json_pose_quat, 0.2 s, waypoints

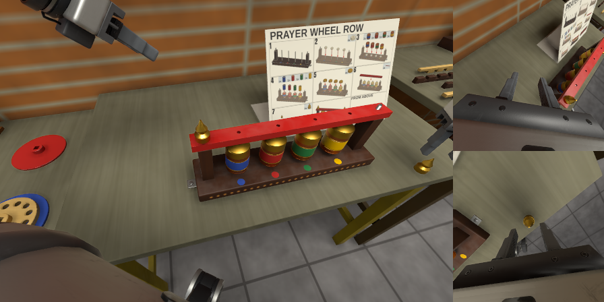R 571 -314 829, 0 0 -100, 11 -99 0, 46. L 404 314 1021, 63 -24 -73, -36 -93 0, 42. Base. Head 22 49. Camera 112 30 1167, 61 25 -75, 38 -93 0
{"right": {"position": [0.571, -0.314, 0.829], "rotation": [0.002, 0.999, 0.053, -0.001], "gripper": 0.046}, "left": {"position": [0.404, 0.314, 1.021], "rotation": [0.067, 0.916, -0.169, 0.359], "gripper": 0.042}, "base": [0.000, 0.000, 0.000], "head": [0.387, 0.850]}

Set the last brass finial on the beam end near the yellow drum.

{"right": {"position": [0.571, -0.314, 0.828], "rotation": [0.000, 0.999, 0.051, 0.000]}, "left": {"position": [0.414, 0.338, 1.017], "rotation": [0.027, 0.921, -0.072, 0.383]}, "head": [0.390, 0.849]}
